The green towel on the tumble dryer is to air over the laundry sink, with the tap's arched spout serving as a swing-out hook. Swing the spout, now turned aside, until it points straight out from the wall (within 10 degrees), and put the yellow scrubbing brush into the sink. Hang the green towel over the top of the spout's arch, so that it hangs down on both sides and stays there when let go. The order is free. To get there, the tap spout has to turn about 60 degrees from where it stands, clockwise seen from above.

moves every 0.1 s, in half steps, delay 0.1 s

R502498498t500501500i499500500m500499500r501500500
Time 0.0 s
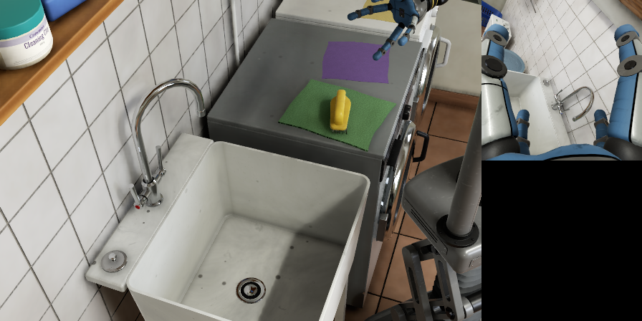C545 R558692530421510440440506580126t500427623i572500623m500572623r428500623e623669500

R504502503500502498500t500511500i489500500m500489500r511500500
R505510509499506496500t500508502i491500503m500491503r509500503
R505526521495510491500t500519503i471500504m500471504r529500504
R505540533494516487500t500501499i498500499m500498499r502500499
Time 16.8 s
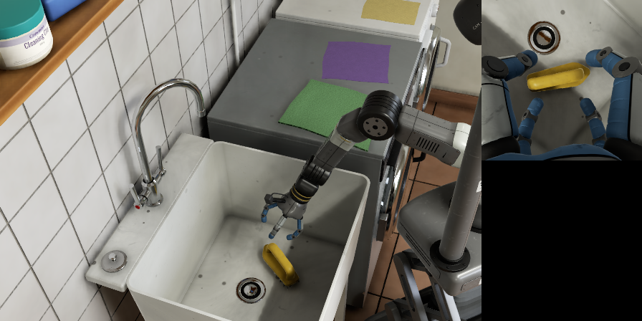C545 R502847524451587488536532588070t500458623i542500623m500542623r458500623e564742517

R491390493506500513500
R490392497506502513500
R490394503506502515500
R486398512508502517500
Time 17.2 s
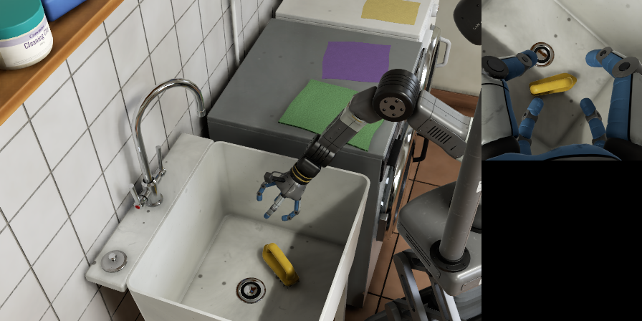C545 R499820523442581493533532589070t500458623i542500623m500542623r458500623e572720512

R482404530508504517500
R477412547509504520500
R473416559509506520500
R473418563511506520500
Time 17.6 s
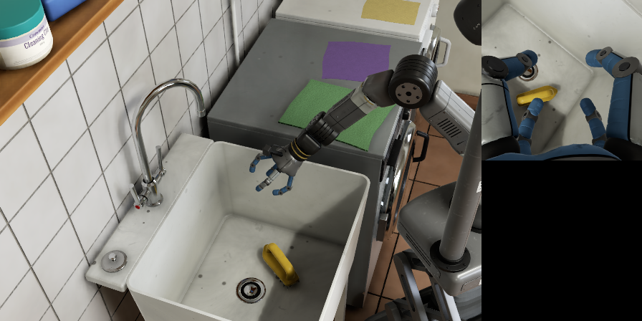C545 R494803531432574499532530590070t500458623i542500623m500542623r458500623e578714512

R470416564511506520500
R469416564511506520500
R465418560511506520500
R458418553511506522500
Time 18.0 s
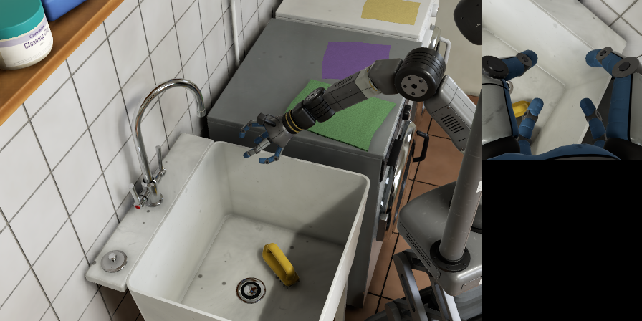C545 R486784547422562509532527591070t500458623i542500623m500542623r458500623e582711515

R450422539511504522500
R449432529509502520500
R461450519506502515500
R476466511505502511500
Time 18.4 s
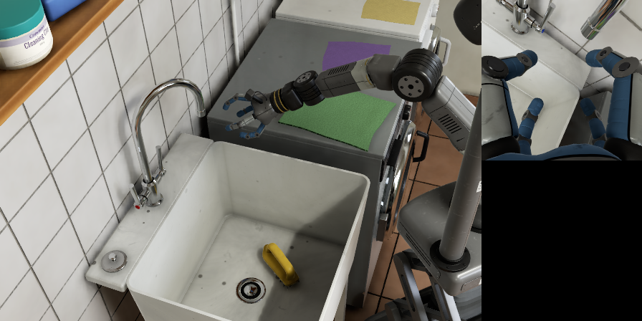C545 R475770554415550514530526592070t500458623i542500623m500542623r458500623e580714516

R491482505
hold
R502496498
hold
hold
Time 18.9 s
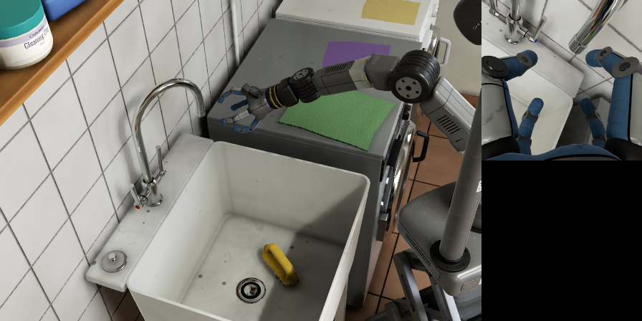C545 R474768554413548515530526592070t500458623i542500623m500542623r458500623e580714516

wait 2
R504498499
hold
R504498499
hold
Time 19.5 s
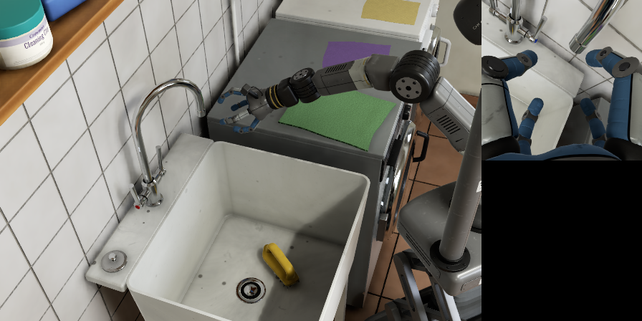C545 R474768554413548515530526592070t500458623i542500623m500542623r458500623e580714516

hold
hold
R502492498
R502482498e498486500
R502468498e498470500
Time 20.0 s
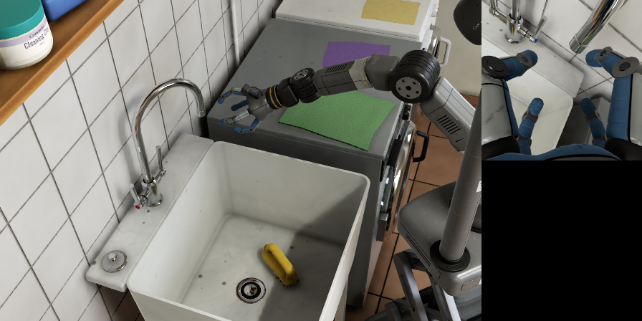C545 R474768554413548515530526592070t500458623i542500623m500542623r458500623e580714516

R502454498e498458500
R502446498e500456500
R502446498e500456500
R504454499e500458500
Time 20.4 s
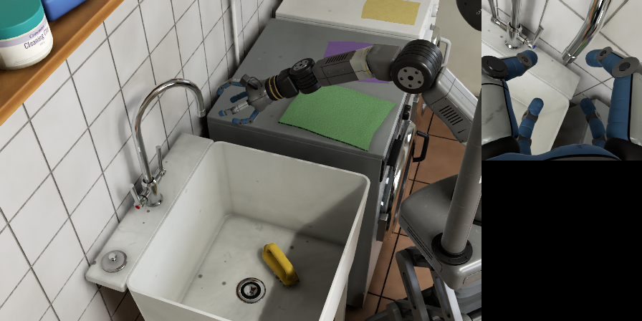C545 R474758554413548515530526592070t500458623i542500623m500542623r458500623e580704516

R504458501e498460502
R502458500e498460502
R502454498e498458500
R502456498e498458500
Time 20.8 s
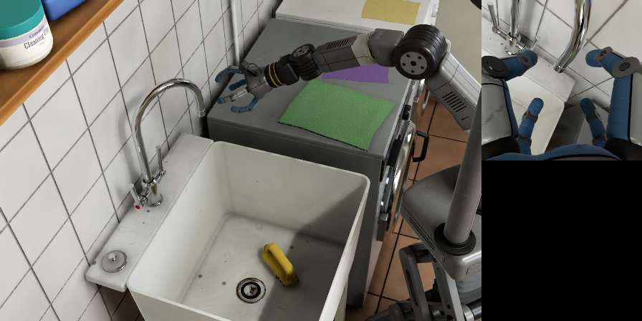C545 R474750554413548515530526592070t500458623i542500623m500542623r458500623e580697516

R504454499e498458500
R504456499e498458500
R504456499e498460500
R502462498e498462502
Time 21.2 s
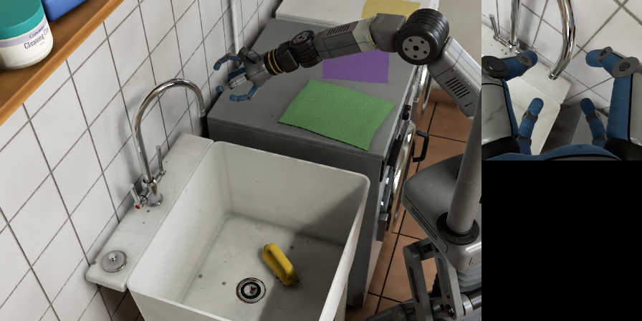C545 R474739554413548515530526592070t500458623i542500623m500542623r458500623e580685516

R502472498e493466503
R502486498
hold
hold
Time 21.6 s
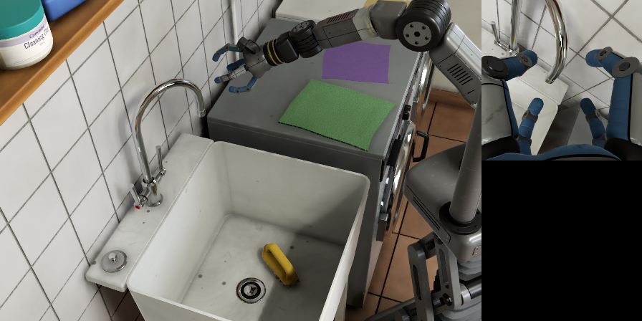C545 R474735554414548515530526592070t500458623i542500623m500542623r458500623e579681516

R504496499
hold
hold
R492502501500500502500
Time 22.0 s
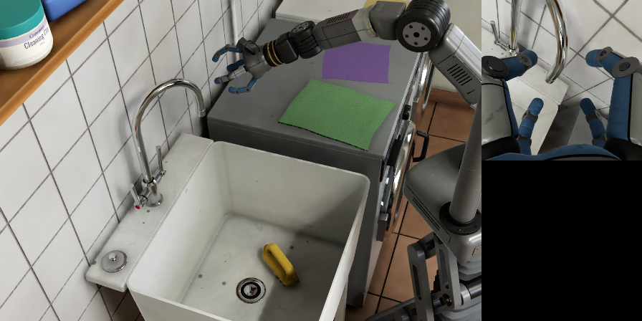C545 R474735554413548515530526592070t500458623i542500623m500542623r458500623e579681516

R475510503501502504500
R453520505503502507500
R434528507503504508500
R428530510502504512500
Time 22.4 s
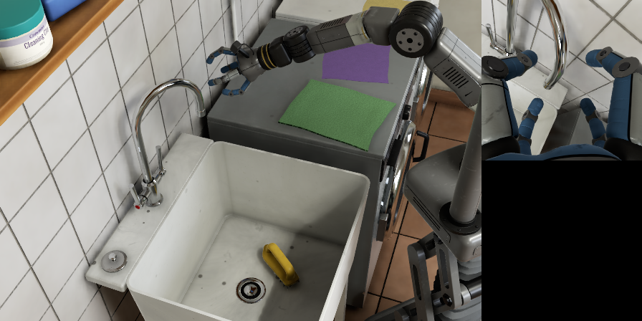C545 R468738555412546516530526592070t500458623i542500623m500542623r458500623e575686517

R432526510504502515500
R444520510505502519500
R454514510505502521500
R467510507504500517500
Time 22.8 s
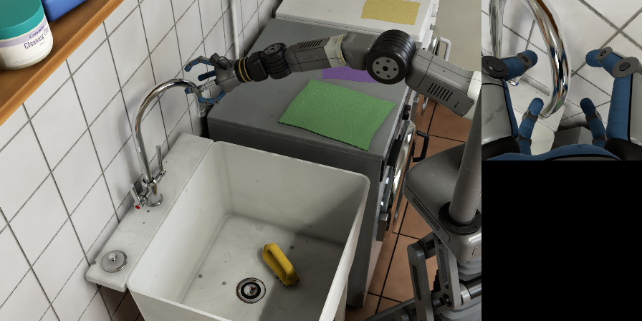C545 R452745557408535519529527592070t500458623i542500623m500542623r458500623e564709519

R479506503502500512500
R492500501
hold
hold
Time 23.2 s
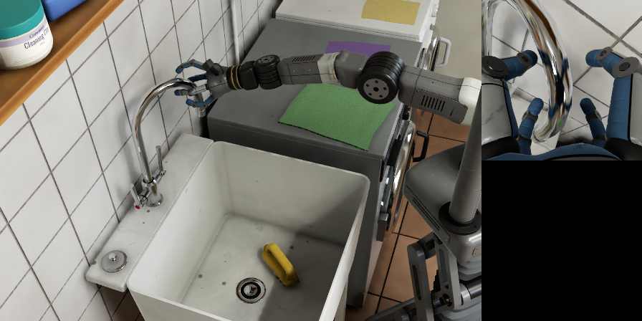C545 R447746558406528520527527592070t500458623i542500623m500542623r458500623e563717520

hold
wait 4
Rt500511500i489500500m500489500r511500500
Rt500512500i488500500m500488500r512500500
Rt500512500i488500500m500488500r512500500
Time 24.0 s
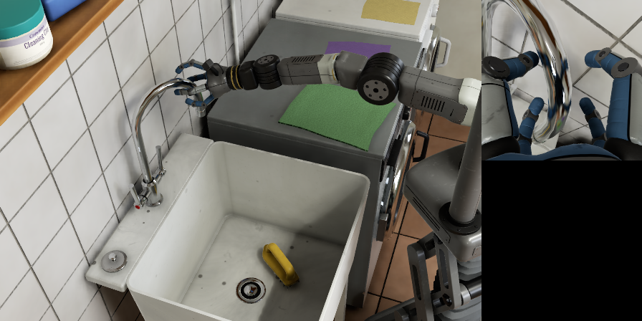C545 R447746558406528520527527592062t500463623i538500624m500538623r462500623e563717520

Rt500512500i487500500m500488500r512500500
Rt500512500i487500500m500488500r512500500
Rt500511500i489500500m500488500r512500500
Rt500505498i493500497m500494498r507500498
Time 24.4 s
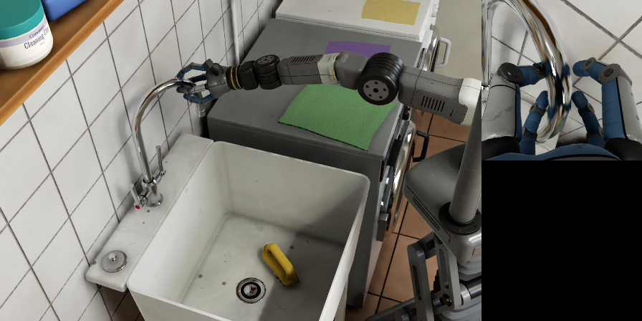C545 R447746558406528520527527592034t500477624i523500624m500524623r476500623e563717520

R506494499t500512495i485500493m500485494r515500494
Rt500517492i478500488m500479489r522500489
Rt500518492i479500489m500479489r521500489
Rm500486492r514500492
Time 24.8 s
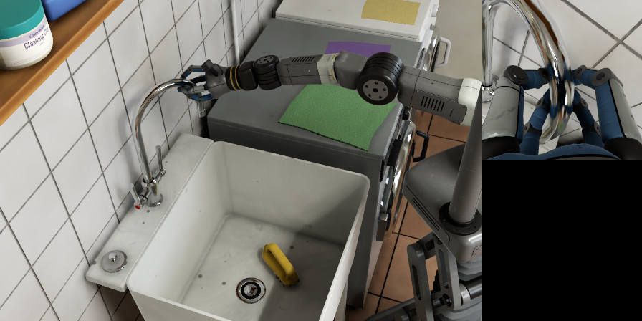C545 R446747558406528519527527592007t500486621i509500618m500507617r494500617e563717519

Rt500510495i489500494m500493496r507500496
R512492502498500500500t500506497i493500497m500497499r502500499
R514492498496500497500t500503499i497500499m500500501r499500501
R520492489491500493500t500502500i499500500m500502502r497500502
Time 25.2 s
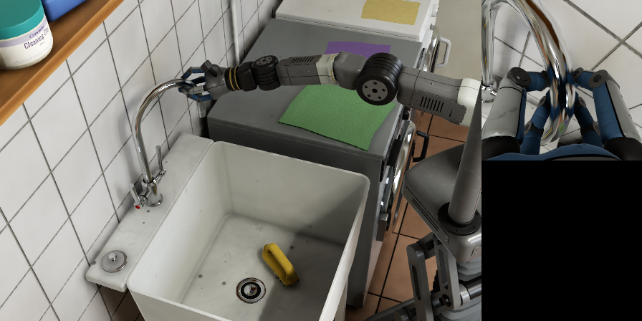C545 R446747557406529519527527592007t500487620i509500619m500508617r494500617e563717519

R525494479486500488500t500501501i500500501m500504503r496500503
R529494470480500483500i501500501m500505502r495500502
R532494460477500480500t500501499i502500501m500505502r495500502
R531494452475504478500t500501499i502500501m500504502r495500502
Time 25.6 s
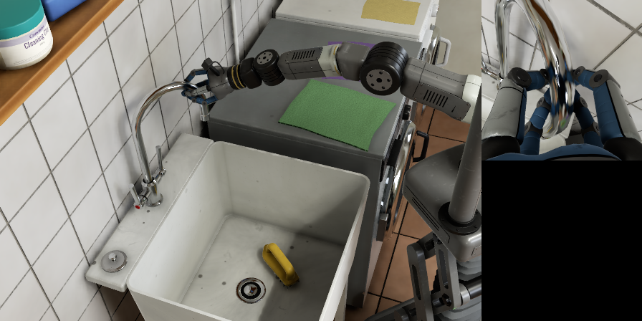C545 R450747553410540515530534589013t500485623i512500621m500512620r489500620e564709518

R530496446475506478500i500500501r498500502
R526496443475508478500t500499500i502500500m500502501r498500501
R522498443475512480500i501500500r498500501
R517498438474514484500t500501500i499500500r499500500
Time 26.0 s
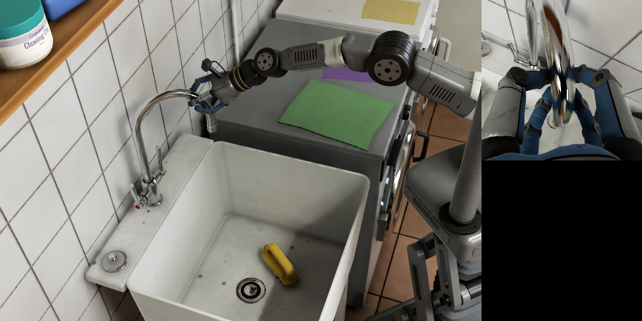C545 R455747542418556511540544580018t500484622i515500622m500515622r486500622e566700514

R511498435475514488500i499500500
R503498434475516490500
R498498433475516492500
R495498437476516497500t500498500i501500500r499500500
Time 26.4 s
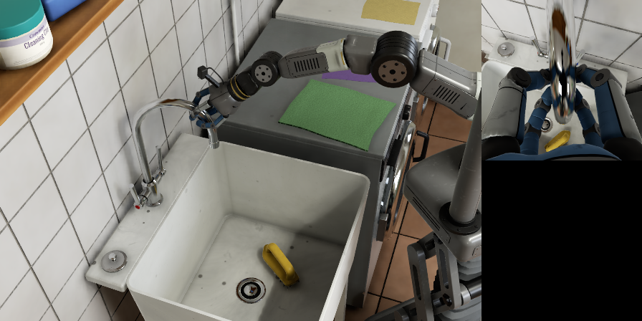C545 R456747528424564509553554566018t500485622i515500622m500516622r485500622e565696507

R494498445480514499500i502500500m500500501
R494496455484510500500t500497501i503500501m500502501r497500501
R496496469490506501500r498500501
R499498482494504501500
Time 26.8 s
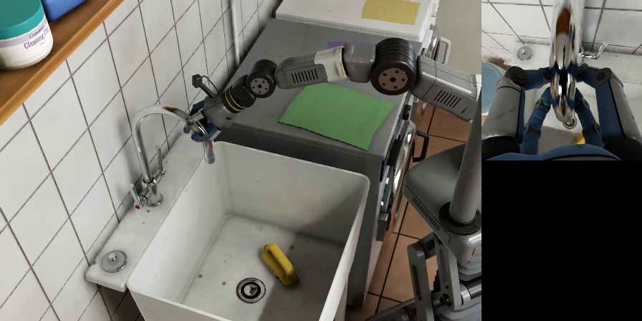C545 R454747516425566506559562553022t500482623i517500623m500518623r483500623e564697502

hold
hold
hold
R506494499t500490500i511500500m500512500r489500500
R508492499t500478500i523500500m500527499r477500500
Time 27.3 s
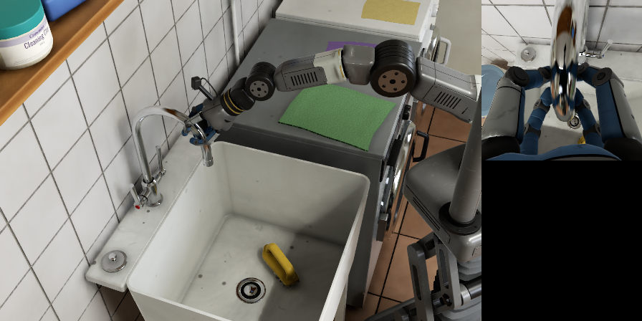C545 R454747515425566506559562551023t500482623i517500623m500518623r483500623e564697501

R512488498t500478500i523500500m500531498r477500500
R518482499m500518499
R529472498m500505500
R541464498
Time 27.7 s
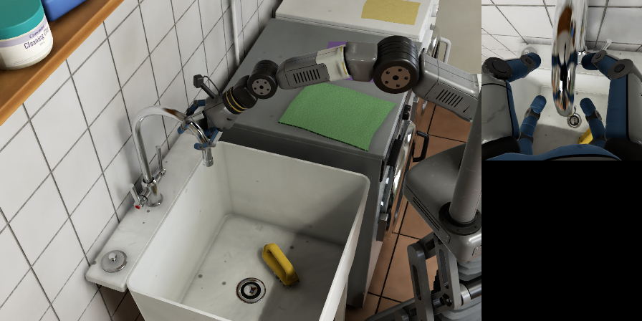C545 R456745515425566506559563551072t500460624i540500624m500545623r460500623e567691501

R554460504500502498500m500497501
R563462513501504496500m500498500
R571470528503504492500
R575480543506506487500
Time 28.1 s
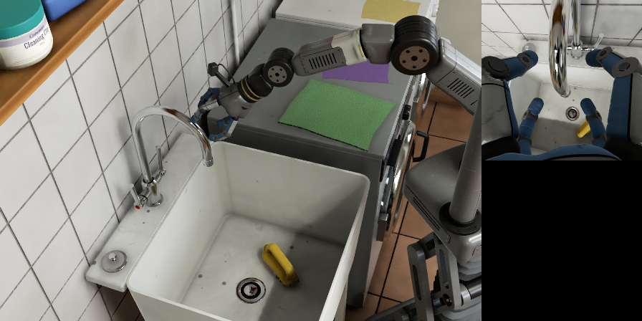C545 R467737517426567508561561550070t500459623i542500623m500542623r458500623e576679501

R579492558507508483500
R581502566509510479500
R581512568510510475500
R579522568510512475500
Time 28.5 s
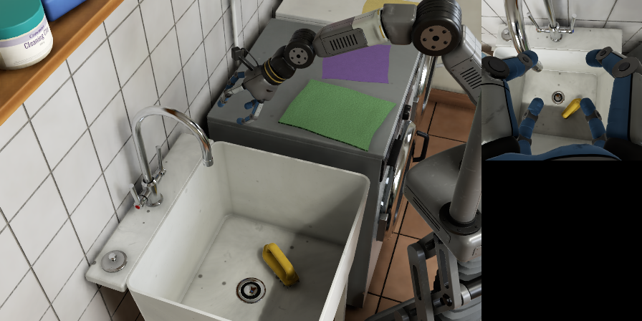C545 R482737528434574515569552550070t500459623i542500623m500542623r458500623e583673503

R577534568510512473500
R575540565510512473500
R573544565510512473500
R573546565510512473500
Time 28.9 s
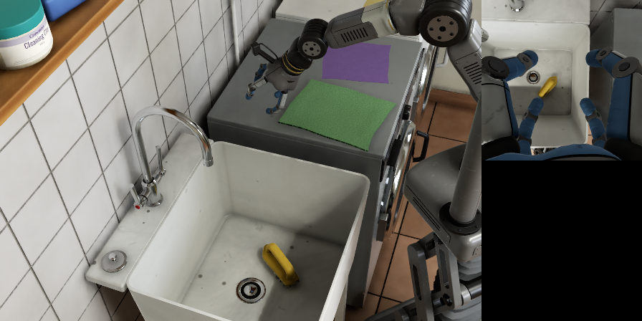C545 R500745545453584526583532546070t500459623i542500623m500542623r458500623e587671507

R573548565508512475500
R573548565508512475500
R573546565510512475500
R574548563510512475500
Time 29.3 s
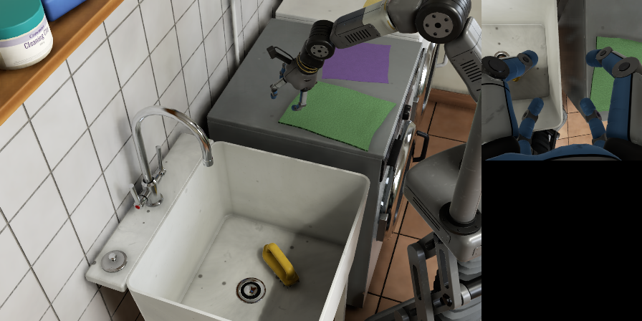C545 R516756560473590535591512540070t500459623i542500623m500542623r458500623e586673513

R574548563510512475500
R574546563510512475500
R571546565510512475500
R573546565509512477500
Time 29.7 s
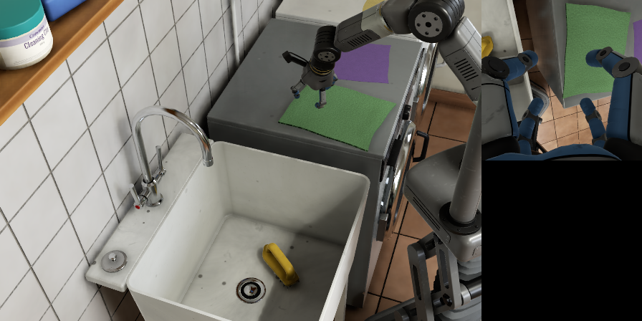C545 R532767574493590542594493532070t500459623i542500623m500542623r458500623e584678519

R574548563509510477500
R574548563510510475500
R571548565510512475500
R570546563509512477500
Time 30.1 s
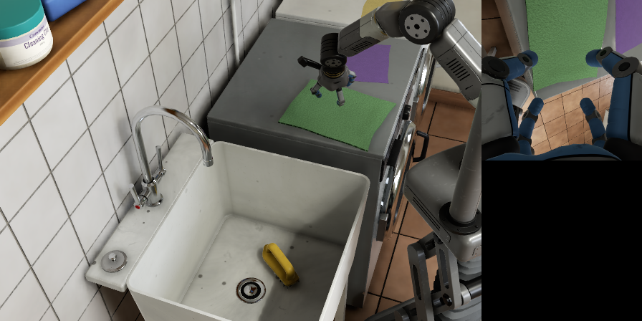C545 R546777587510588547594476525070t500459623i542500623m500542623r458500623e583684526

R565540556509508481500
R556534546509506483500
R540524532506506487500
R526514518505504493500
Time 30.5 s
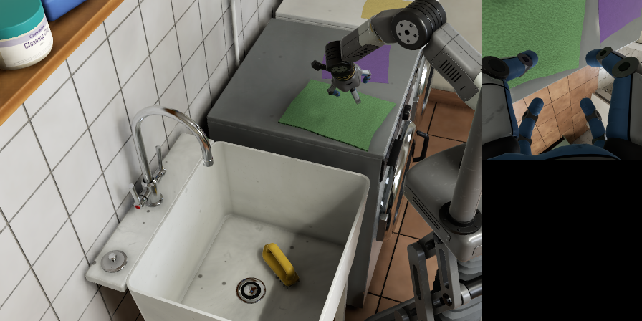C545 R561787600527581551590460516070t500459623i542500623m500542623r458500623e582695535

R515506508
hold
R502498498500500500500
hold
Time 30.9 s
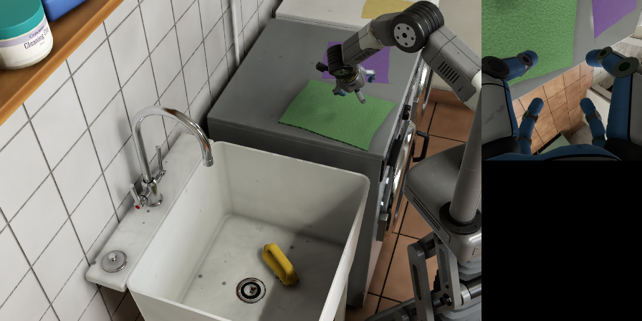C545 R563788602530580552590458514070t500459623i542500623m500542623r458500623e582696536

R502500498
R505508505
R509522509
R512542518
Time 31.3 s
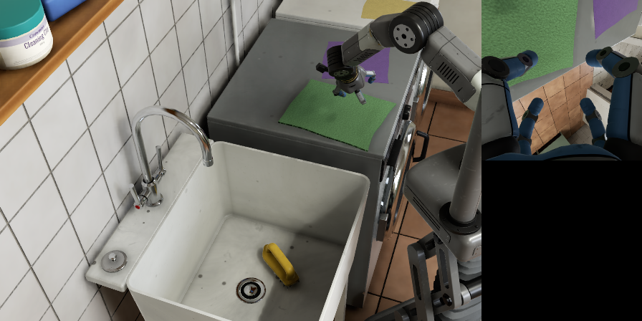C545 R563791603530580552590458514070t500459623i542500623m500542623r458500623e582698537

R515560524500502500500
R518570529
R518570529
R517566525500500500500
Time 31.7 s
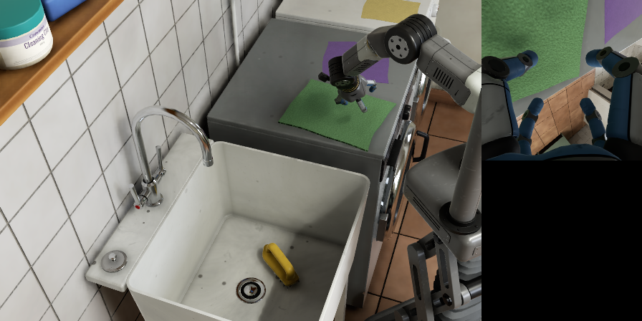C545 R567805609531580551590457513070t500459623i542500623m500542623r458500623e581711543

R514558518
R509544509
R506532503
R504520501
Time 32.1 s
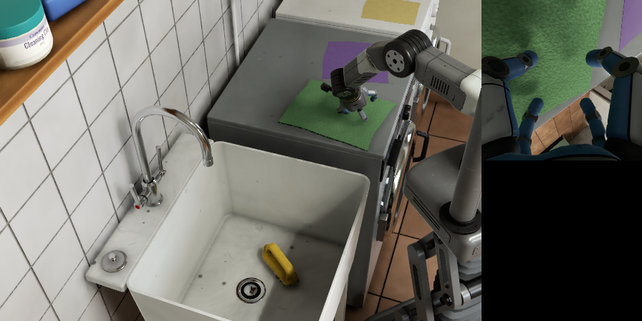C545 R568816612531580551589457513070t500459623i542500623m500542623r458500623e581721545

R502510498
R502504498
hold
Rt500499500
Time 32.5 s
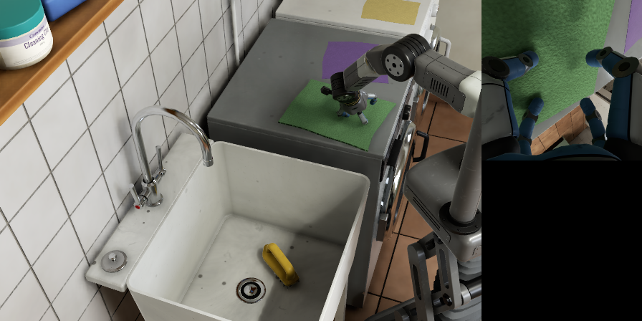C545 R568818612531580552590457513069t500459623i542500623m500542623r459500623e581723545

Rt500498500
hold
R502504498
R502506498
Rr499500501
Rt500497500r498500501
hold
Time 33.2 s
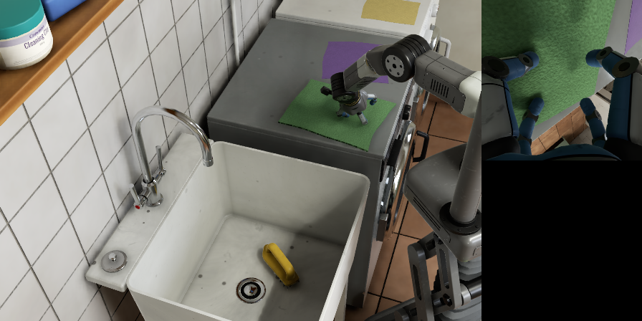C545 R568818612530580552590458513068t500460623i542500623m500542623r460500623e581723545

Rt500496500r497500501
Rt500503501i495500500m500495500r504500501
R503508496t500504501r505500500
R501510492i495500500m500495500r505500500
R501510492t500504500i495500500m500495500r505500500
R501510494t500504500i495500499m500495500r504500500
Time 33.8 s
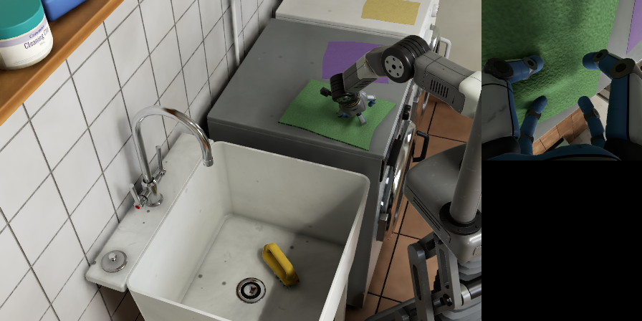C545 R568819611530580552590458513058t500466623i537500623m500537623r466500623e581724545

R501508494t500504501i494500500m500495500r504500501
R503508494t500503501i495500500m500495500r503500501
Rt500503501i495500500m500495500r503500501
R503506494t500503501i495500500m500495500r503500501
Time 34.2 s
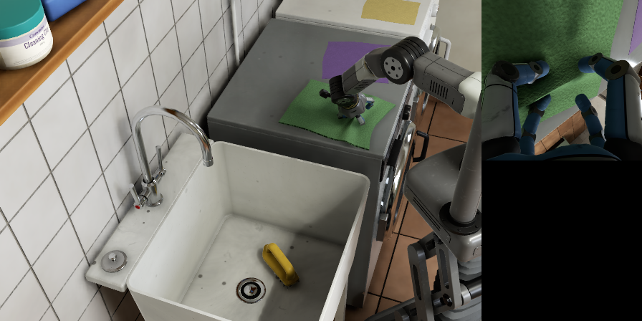C545 R567820610530580552590458513044t500474622i531500623m500531623r474500622e581724545

R503506494t500503501i495500500m500495500r503500501
R503506496t500503501i495500500m500495500r503500501
R503506496t500503501i495500500m500495500r503500501
R503506496t500503501i495500500m500495500r503500501
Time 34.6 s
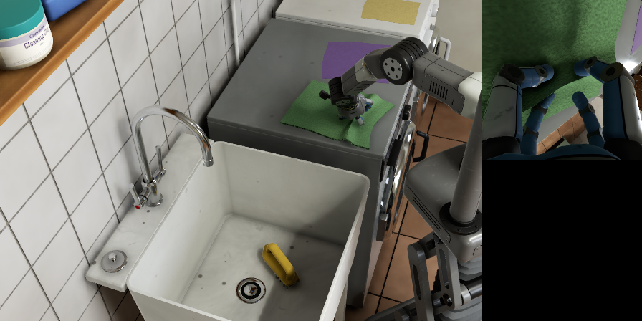C545 R567820610530580552590458513033t500480622i526500623m500526623r479500622e580724544

R503506494t500503501i495500500m500495500r503500501
R503506494t500503501i495500500m500495500r503500501
R503506494t500503501i495500500m500495500r503500501
R501506496t500503501i495500500m500495500r503500501
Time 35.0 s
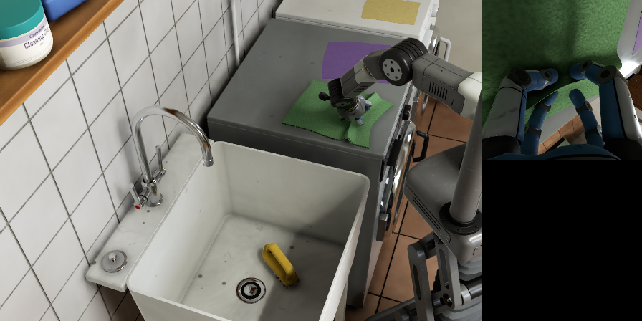C545 R566821609530580552590458513020t500487622i520500623m500520623r486500622e580725544

R501506496t500503501i495500500m500495500r503500501
R503506494t500503501i494500500m500495500r503500501
R503506494t500504501i494500500m500495500r504500501
R501508494t500505500i494500500m500495500r505500500
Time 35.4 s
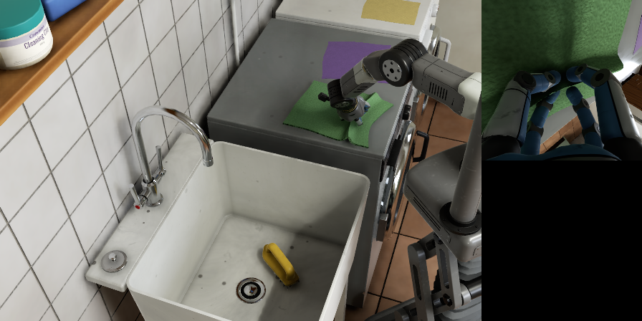C545 R566821608531580552590457513013t500489623i515500624m500516623r488500623e580725544

R501508494t500500499i494500500m500495500r506500500
Ri493500499m500494500r502500499
R503508494i492500499m500494500
Ri497500498m500493499
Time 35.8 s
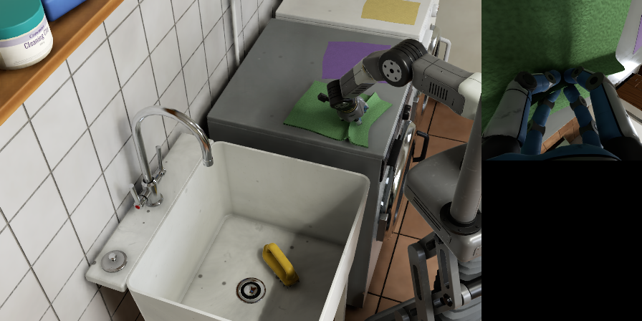C545 R566821608531580552589457513009t500489623i512500625m500512624r489500624e579725543

R503508496i497500498m500492499
Rt500506497i486500493m500488493r510500495
R503502496t500518489i468500479m500471478r527500481
R503494496t500528478i457500460m500460459r539500463
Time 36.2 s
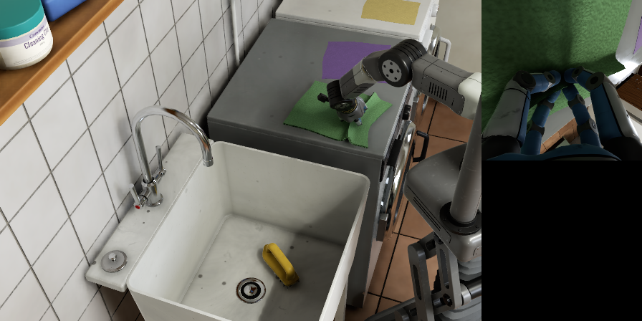C545 R566821608531580552589457513007t500489623i512500624m500510625r489500623e579725543

R502478498t500530474i456500453m500458453r541500456
R502460498
R501440496i457500454r540500457
R499424494m500459454r540500458
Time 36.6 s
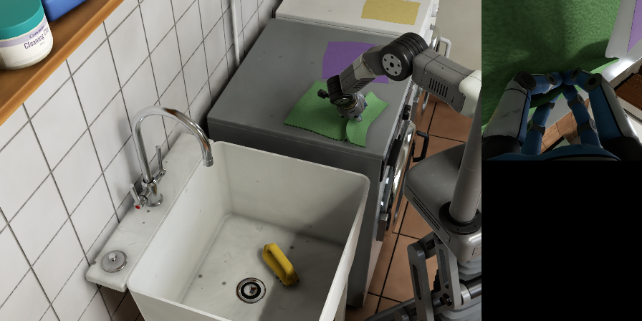C545 R565816607531580552589457513004t500491621i510500624m500508624r491500622e579721543

R495410489
R494402487
R492396485
R492394483
